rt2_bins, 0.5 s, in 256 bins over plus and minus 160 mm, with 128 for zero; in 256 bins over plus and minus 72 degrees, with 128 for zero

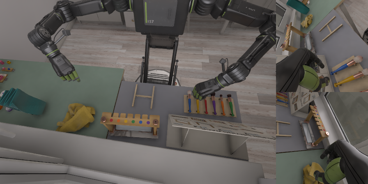R 473 -369 293, 1 0 -100, 62 78 1, 22, tips 15 21 124, 15 72 125, 7 44 74, -10 40 66, -21 39 60. L 406 268 144, 14 4 -99, -17 99 1, 15, tips 15 -26 124, 16 -67 125, 6 -43 74, -10 -40 66, -21 -39 59. Base. Camera 819 71 871, -46 -17 -87, -20 98 -8

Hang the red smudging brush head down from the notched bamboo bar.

0 128 128 128 128 128 128 197 128 128 128 128 128 128 128 128 128 128 128 128 128 128 128 154 178 73 125 137 119 215 128 128 128 128 128 128 128 128 128 128 128 128 128 128 128 128 128 128
